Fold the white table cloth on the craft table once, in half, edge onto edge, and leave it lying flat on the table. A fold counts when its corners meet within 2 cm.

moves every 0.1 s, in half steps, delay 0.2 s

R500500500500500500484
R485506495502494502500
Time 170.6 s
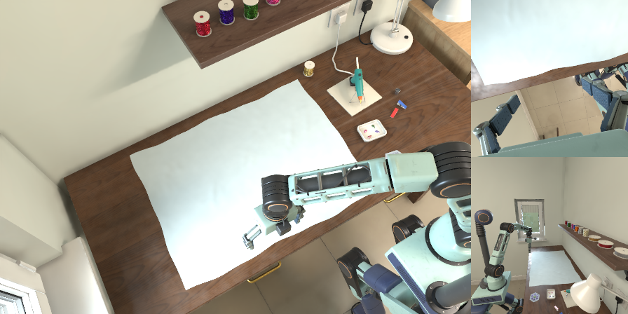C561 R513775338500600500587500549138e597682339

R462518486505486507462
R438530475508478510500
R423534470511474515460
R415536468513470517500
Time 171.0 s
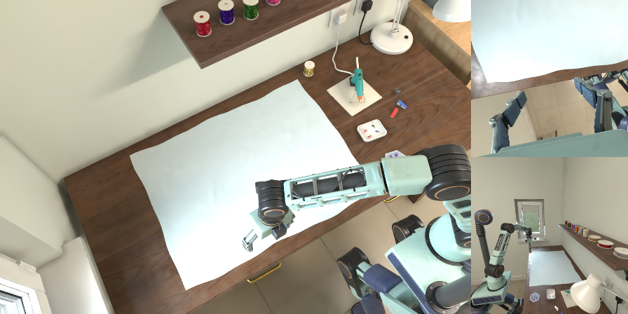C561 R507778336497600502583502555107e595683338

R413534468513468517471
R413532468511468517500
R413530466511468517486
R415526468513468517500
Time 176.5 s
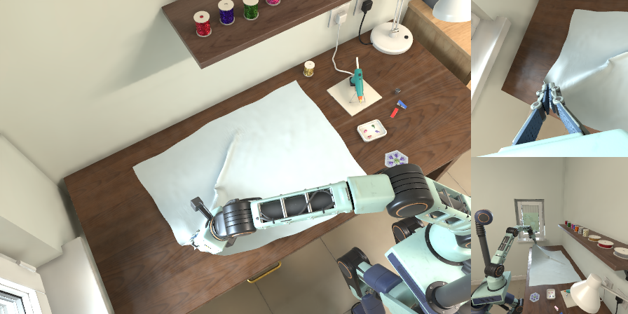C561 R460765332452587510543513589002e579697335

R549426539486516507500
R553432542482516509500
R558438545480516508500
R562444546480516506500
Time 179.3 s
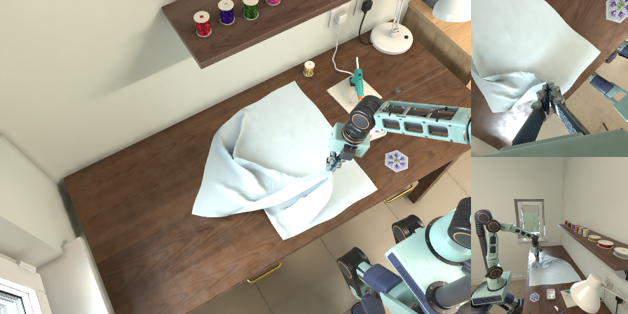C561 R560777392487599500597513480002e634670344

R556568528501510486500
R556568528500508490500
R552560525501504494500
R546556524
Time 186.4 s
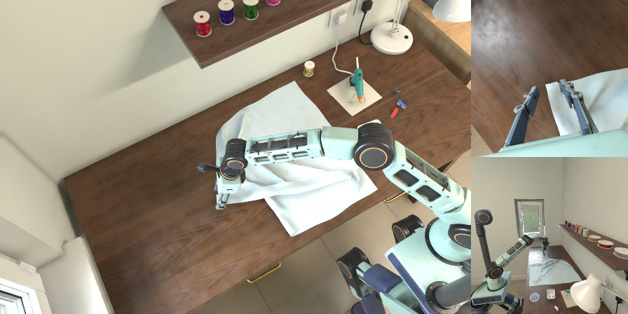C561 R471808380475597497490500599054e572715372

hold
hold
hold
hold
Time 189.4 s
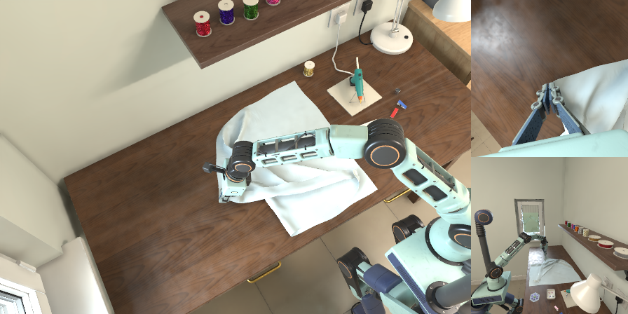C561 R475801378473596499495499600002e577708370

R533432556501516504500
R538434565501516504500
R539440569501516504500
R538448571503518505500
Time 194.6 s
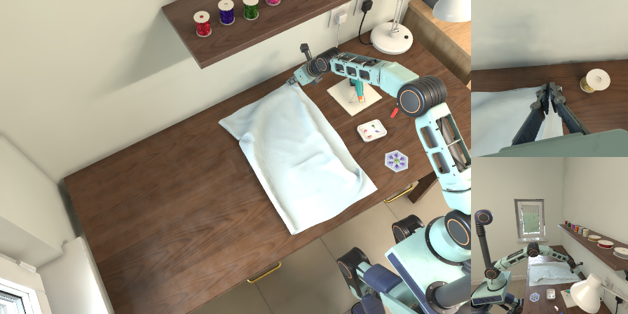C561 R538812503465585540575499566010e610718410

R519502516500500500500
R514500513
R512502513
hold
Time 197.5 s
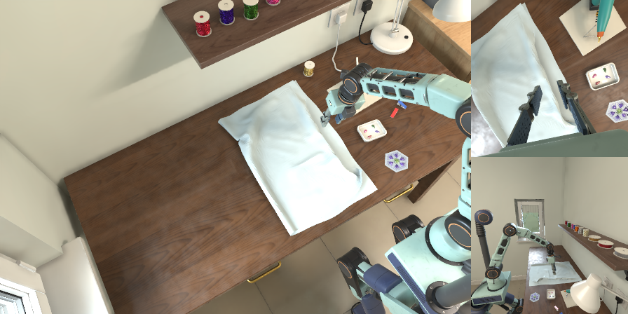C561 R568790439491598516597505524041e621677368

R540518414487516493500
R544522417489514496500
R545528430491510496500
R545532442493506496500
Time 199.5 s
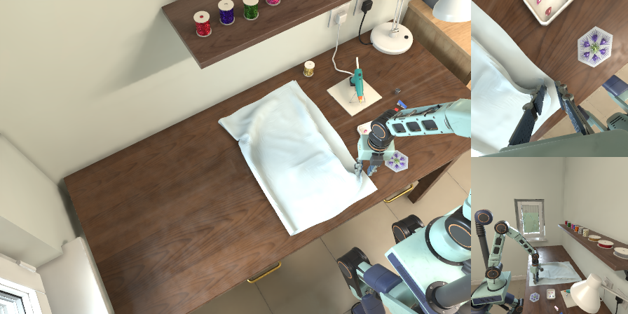C561 R593811403500600500600500494029e627673359

hold
hold
hold
R496500501500500500485
R494500501500500500471
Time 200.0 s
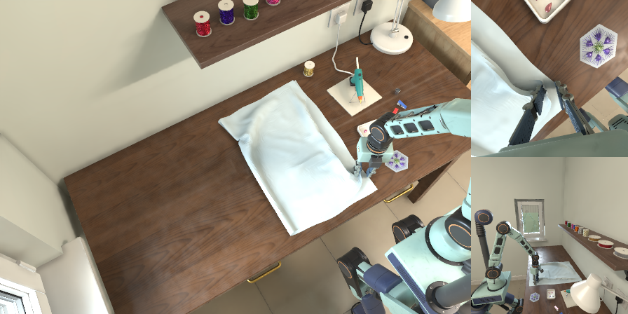C561 R593813403500600500600500494029e626674361

R492500500
R492500500
hold
hold
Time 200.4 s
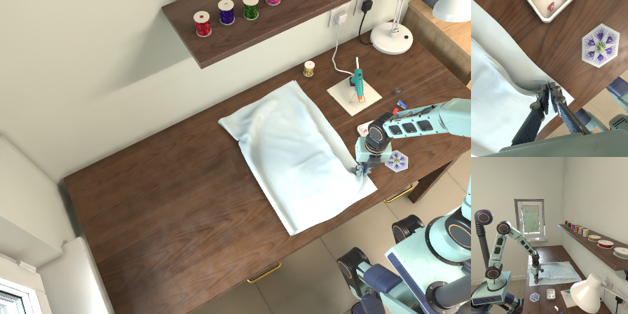C561 R591813404500600500600500495002e626674361

hold
hold
R502486500500504500500
R502472498500510500500
R505460497500514500500
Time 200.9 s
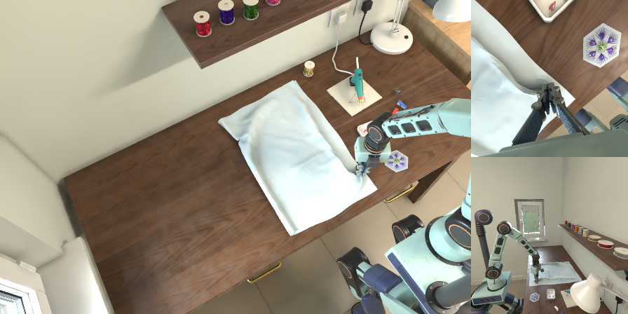C561 R591813404500600500600500495002e625674361

R505452495500518500500
R506452491500518500500
R504456489498518500500
R503462484498520500500
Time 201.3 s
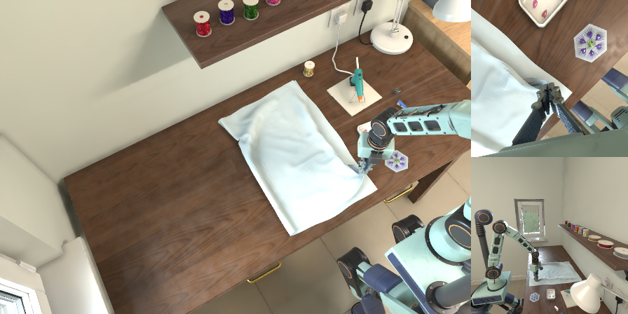C561 R592805403500600500599500484002e630672355

R502466482500520500500
R503474484500516500500
R502482488498512500500
R501490494
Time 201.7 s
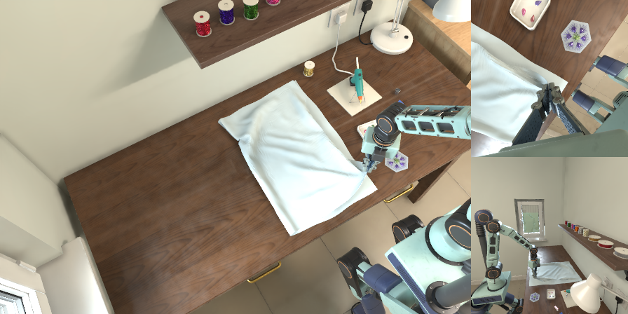C561 R593796400500600500595501470002e636670347

hold
R500500500
hold
hold
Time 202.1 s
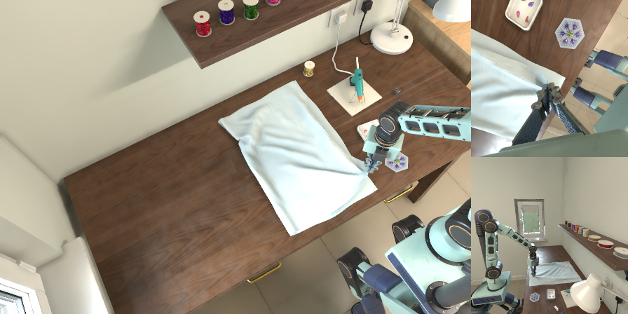C561 R593793398500600500594500465002e638670345

R505502497500506498500
R511506494498510498500
R516508491498512498500
R518512491496514497500
R516516491496514497500
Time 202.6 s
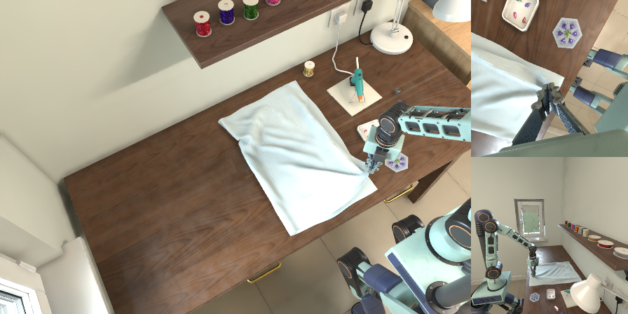C561 R594794397501600499592499462002e638670345

R514520493496514497500
R511528494498514498500
R509536496498512500500
R505540495498508500500
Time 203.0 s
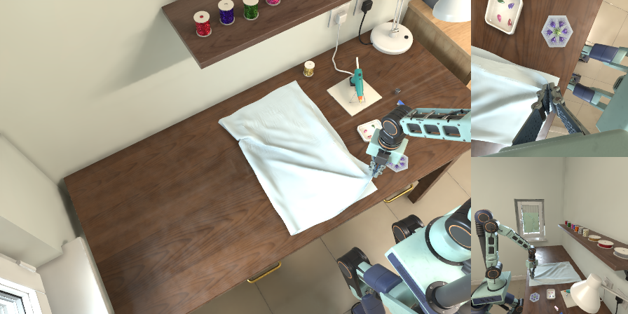C561 R598797395502600497588496453002e637670346

R503540496
R500536498500502500500
R498534500
R496532499
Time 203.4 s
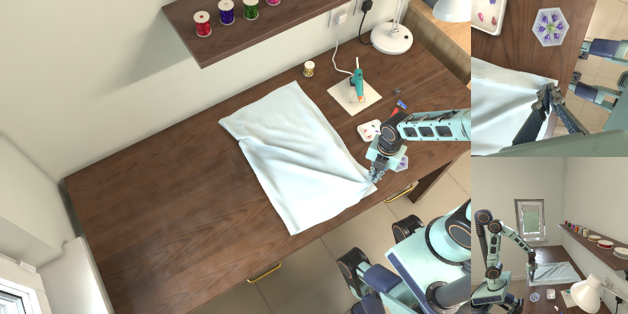C561 R599806395503600495585495447002e633671351

R496528497
R498516498
hold
R500500500
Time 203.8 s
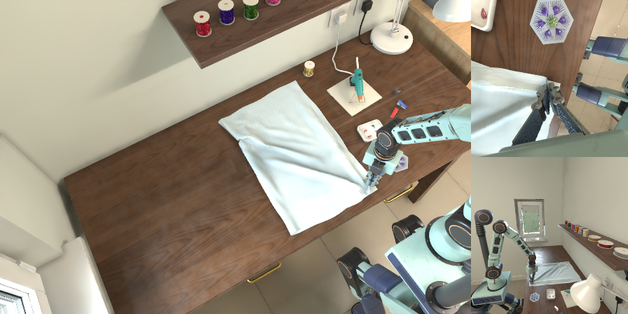C561 R598813394503600495585495447002e629672356

hold
R500500500500500500510
R500500498
R503502496500500500518
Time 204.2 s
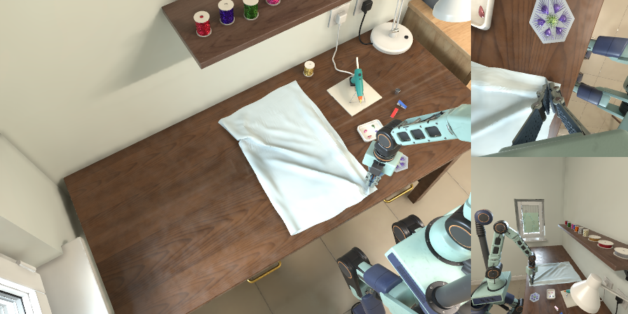C561 R598813394502600495585495447002e628672357

R507502493
R514502491500500500507
R521502488
R523502486
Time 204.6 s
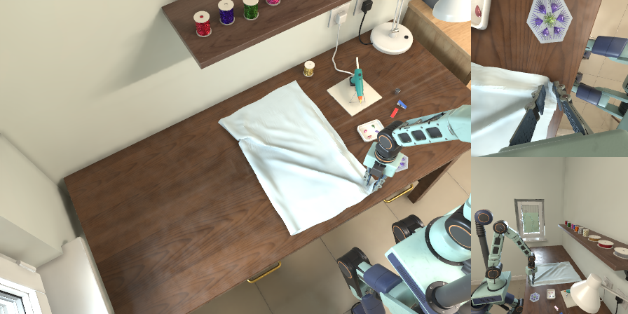C561 R599814393502600495585495447024e629672356

R519502488
R514500491
R507500495
hold
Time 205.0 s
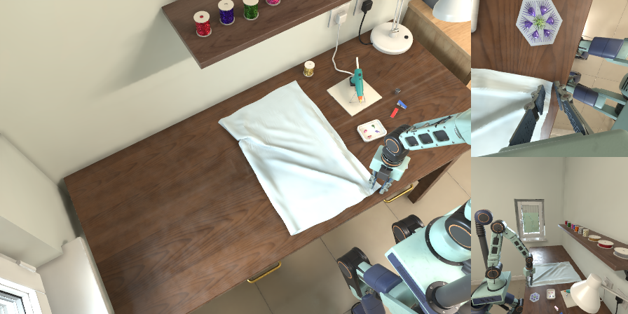C561 R604814390502600495585496447025e631671354

hold
hold
R496500499
R490500498
R486500497
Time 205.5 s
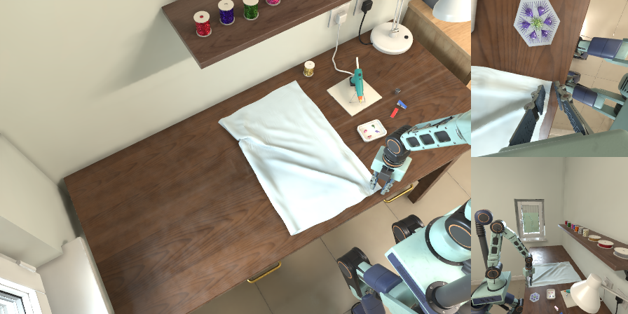C561 R604814390502600495585495447025e631671354

R486500497
R486500497
R489500496
R493500496
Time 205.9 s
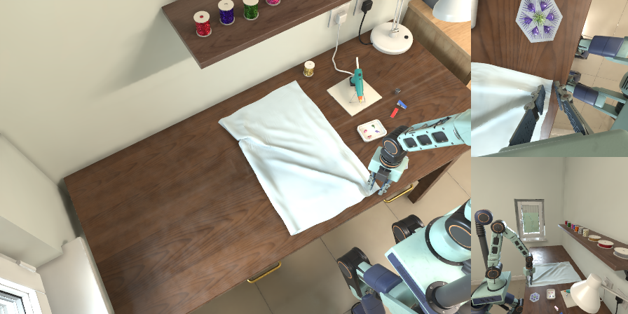C561 R602814389503600495585495447025e631672354

hold
hold
hold
R500482502
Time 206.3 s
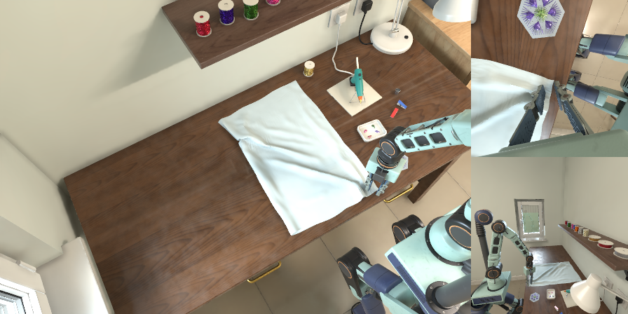C561 R600814389503600495585495447025e630672354

R500464502500500500504
R500450500
R498444502500496500511
R491446504502486500500
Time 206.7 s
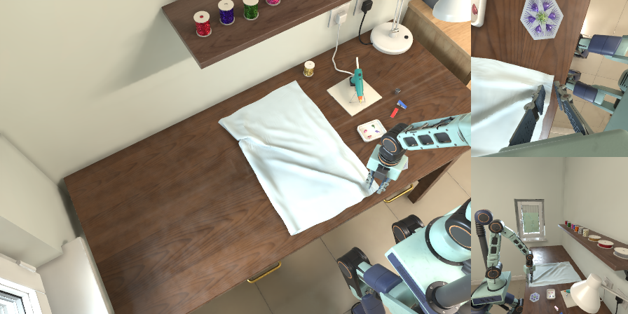C561 R600809389502600495585495447027e632671351

R482454509504476501505
R480464510502472502500
R478472510502472502503
R480476510502472502500
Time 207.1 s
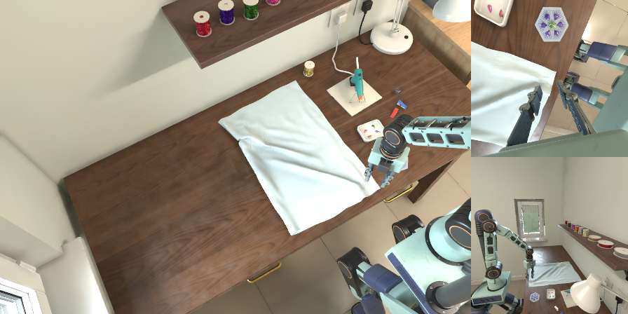C561 R598798390502600498591497458039e639669343

R480478508504474503500
R484484507502480502500
R489490506502484502500
hold
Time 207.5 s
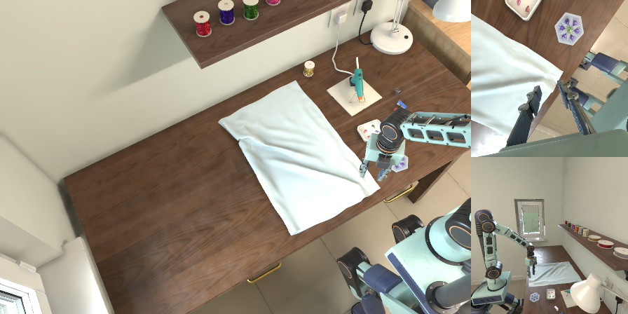C561 R593792392500600500597499477042e640669341

R498498500500498500503
R500500500
hold
hold
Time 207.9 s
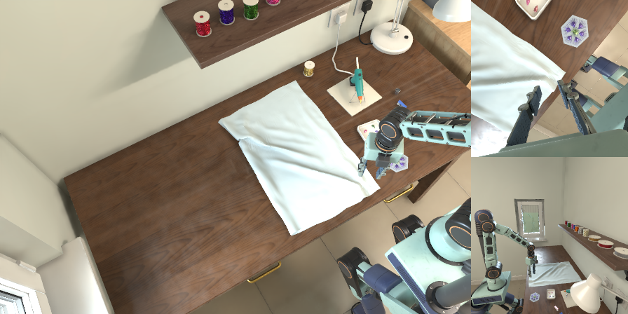C561 R592791393500600500598500482045e640669341

hold
R504502501504508499497
R506504501507518495495
R508506500510526492500
R510510500512530490497
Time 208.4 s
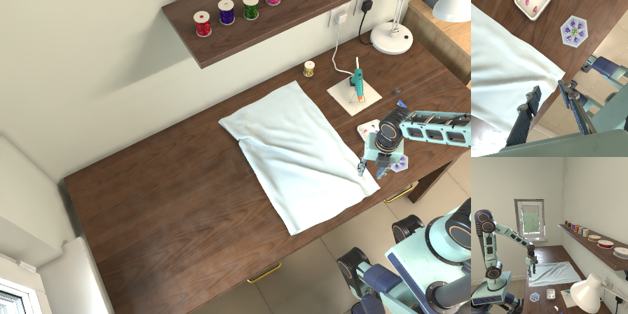C561 R593792393501600501598500480045e640669341

R512510500514532491500
R512510502514532491497
R512510502512532490500
R512512500512532492497
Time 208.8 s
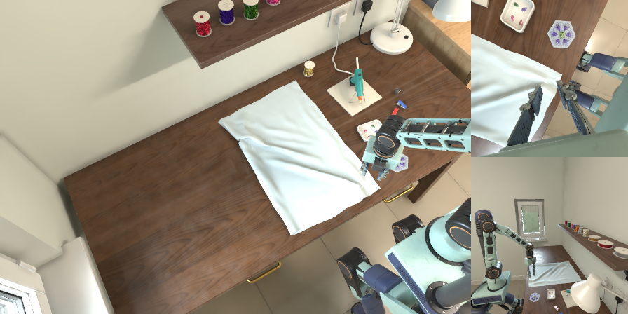C561 R595793393508599509591496459037e640669341

R512514500514534491500
R512514502514534491496
R511514504512532490500
R512518502512532492494
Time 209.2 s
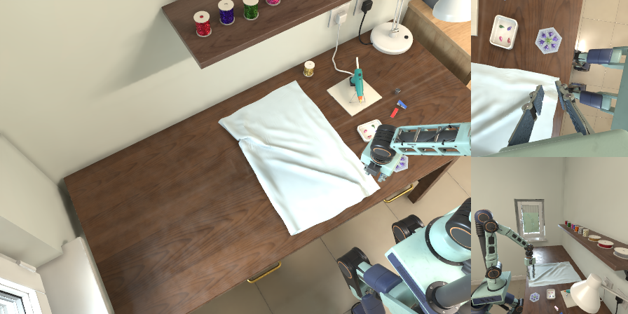C561 R598796393518597515578495437031e637670343

R512522500514532491500
R516526501514532491491
R516534501509528494500
R518542502507520495500
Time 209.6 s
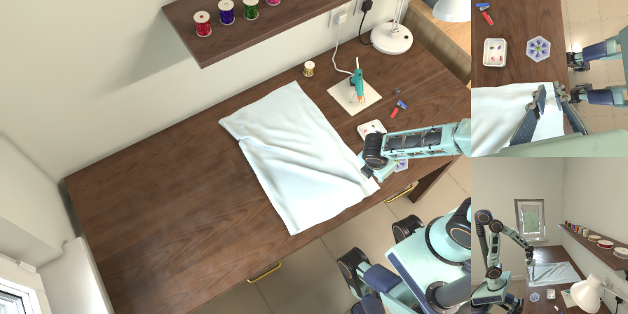C561 R600800394529594519560497420021e630671348

R515544499505510497500
R511542498
R506532499
R502524500
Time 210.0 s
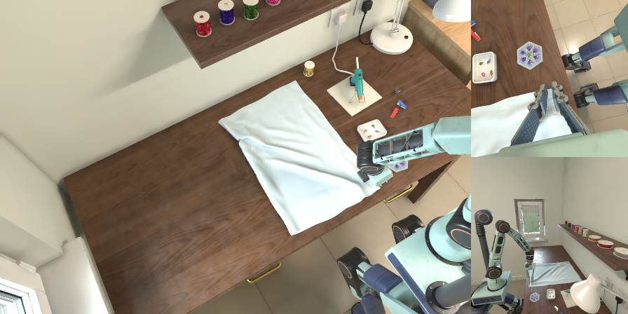C561 R604809394536591519547500412013e622673355

R500512500
hold
hold
R500504500
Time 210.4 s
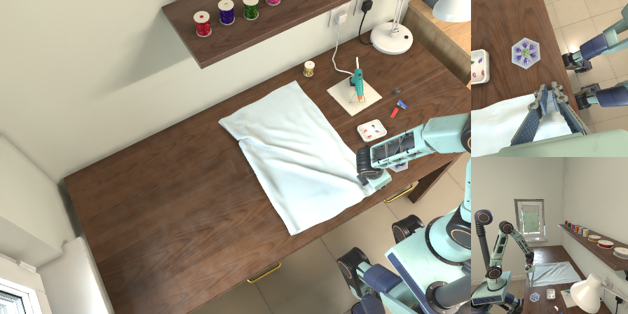C561 R604814394536591519547500412013e618675358

R498508500
R495508497
R491508496
R489508496
R489508494
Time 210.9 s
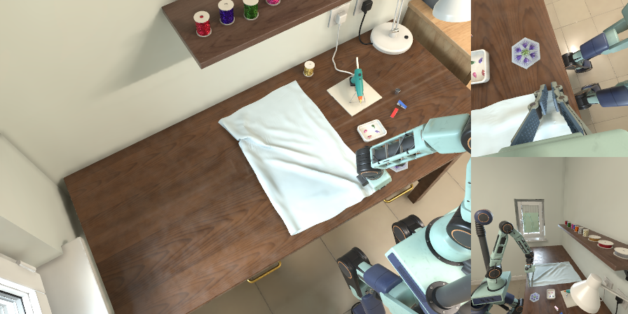C561 R604814394536591520547501412012e618675358

R489508494
R489508494
hold
R495508497
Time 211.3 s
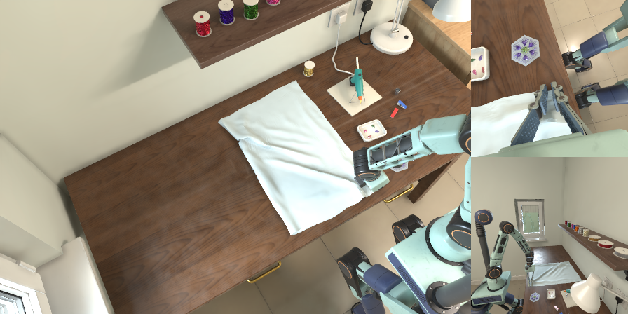C561 R602814393536591520547501411012e617675358

hold
hold
R498508500
hold
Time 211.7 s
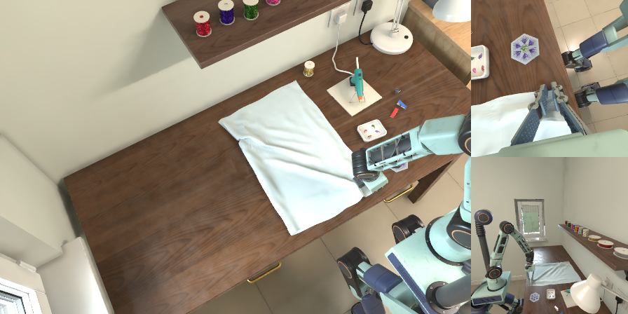C561 R601814393536591520547501412012e617675358

R498504500
R498492500
R498476500498500502503
R500462502498498502500
R499458504497496504504
R498456510494490507500
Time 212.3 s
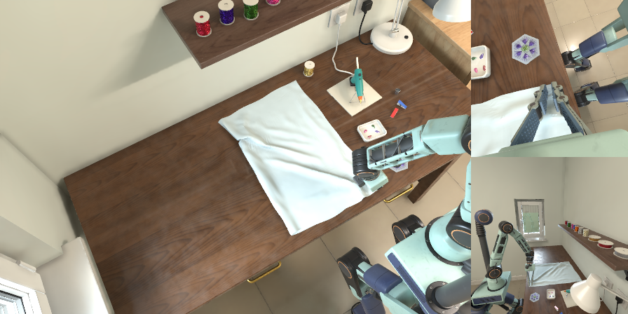C561 R601812392536591519547500412015e619675356

R496458511494486511500
R496468509494486509500
R496482507496488507500
R499492506
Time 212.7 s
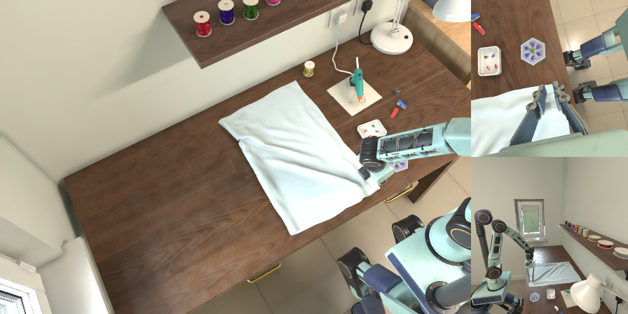C561 R601802394529594518553500415019e629671349

hold
hold
R478494489502492498500
R456486477507482495500
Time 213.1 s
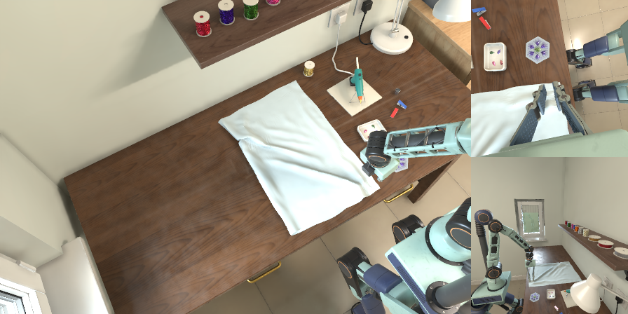C561 R600800395525595518557501418019e633670347

R442484465511472494500
R439486461511468494500
R435488460513468495500
R435490460513468495500
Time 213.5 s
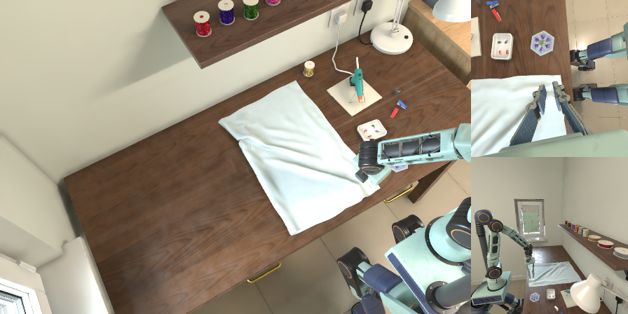C561 R592797391525593526567503426019e631670345

R439494461513466495500
R443498462513466495500
R447502460511466494500
R450504457511466494500
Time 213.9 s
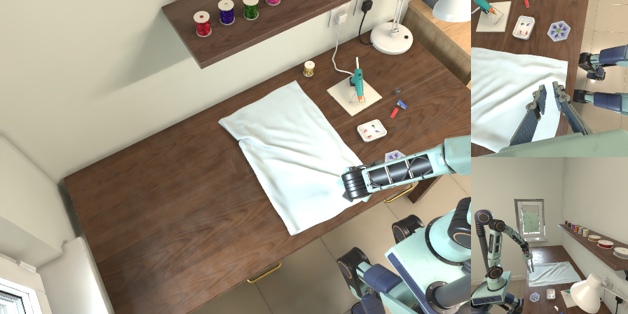C561 R578795382521589541583506445019e625671345

R457508452513466495500
R462510449513466495500e457514499
R468512448513468495500e458514497
R470514449513468495500
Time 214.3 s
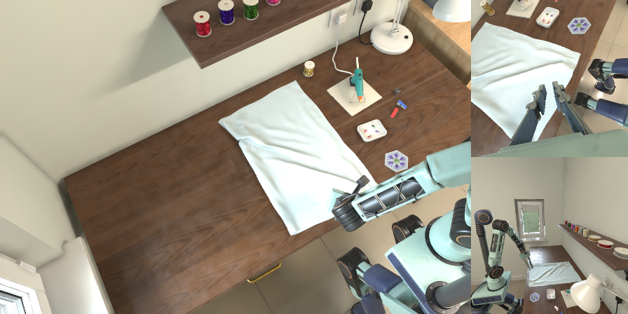C561 R567796373513583554595506469019e617673344

R472514447511466494500
R477514452511470494500
R483514462509476496500
R488512471507482497500
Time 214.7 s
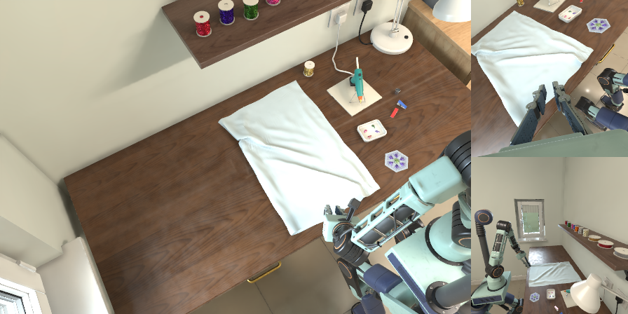C561 R560799361501577564600503494019e608677342

R495506485502490498500
hold
hold
hold
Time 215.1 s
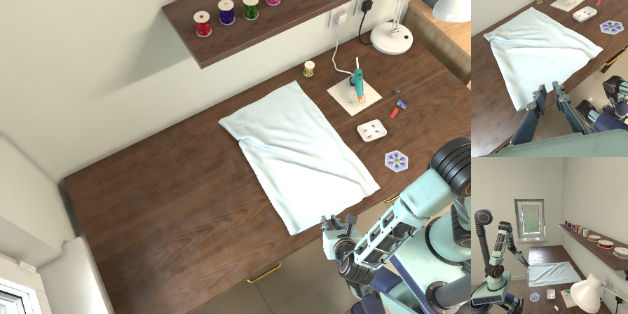C561 R557801355494573568600500508019e602679339

R485494521496492497500
R468488544491482494500
R456486564488474491500
R448486573486468489497
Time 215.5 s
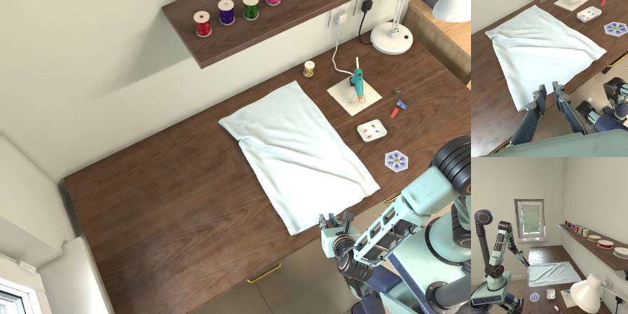C561 R555800358493574566599499513019e603679340

R443484580486466489500
R442486582486466491495
R440488584486466491500
R440490584486466491500
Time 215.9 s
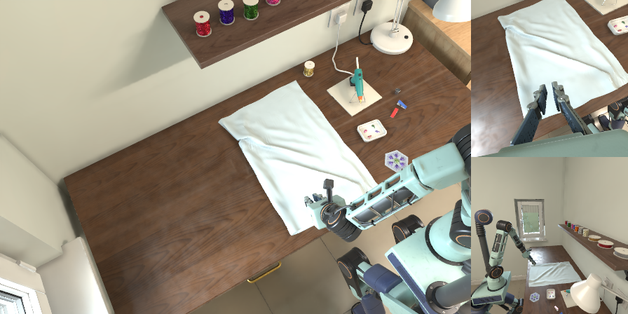C561 R544797374485582555593494535014e612675347

R437492585488468491500
R437496585488468491496
R435498587488466491500
R435500587488468491500e479542594
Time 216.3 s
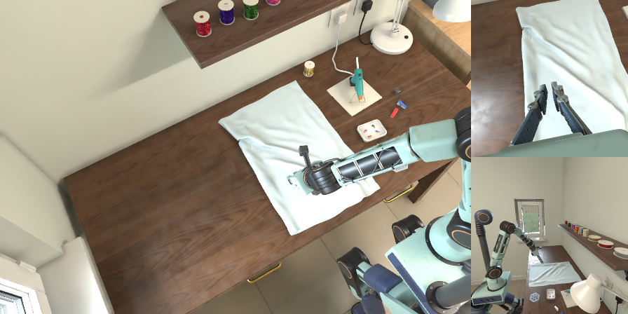C561 R531795393479589541582492557012e613676356

R435502585488468491500
R435506585488468491500
R434506584488468491500
R434508584489470492503
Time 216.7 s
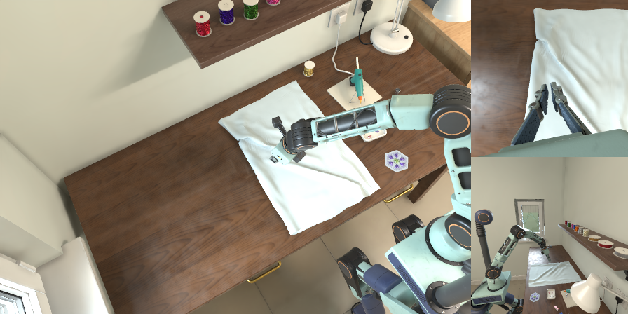C561 R517795412478594526565494576010e608686376

R436510583489472492503
R439512575491474494495
R450512565493478496500
R462508547496484497500
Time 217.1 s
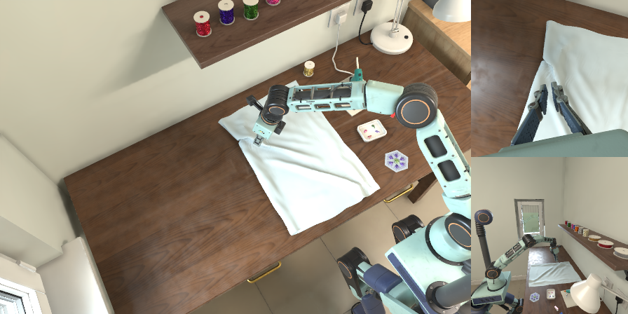C561 R503797430482598512547498588013e599705394

R479502524
R492500509502498500500
hold
hold
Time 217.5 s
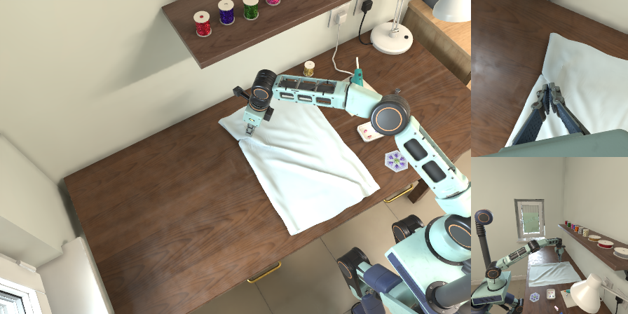C561 R497799438483598507538500593002e589721398

hold
hold
hold
R495518503
R491538504
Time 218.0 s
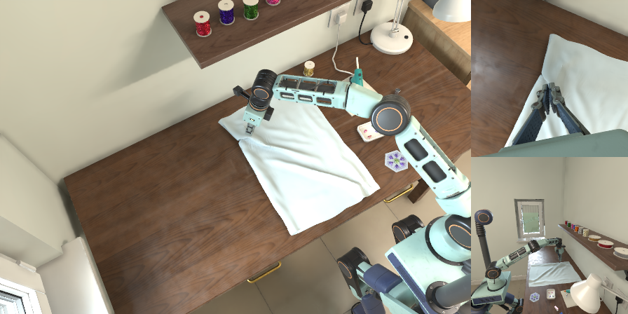C561 R497799439483598507538500593002e589721398

R490546500
R491540496
R491534494
R493530493e497516505
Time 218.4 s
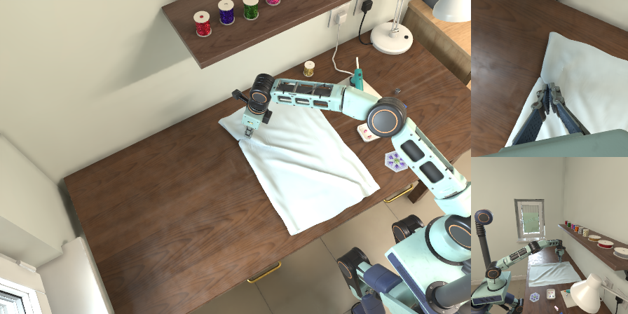C561 R495805439483598507538500593002e587724399

R495524493
R497520495
R496512497
hold
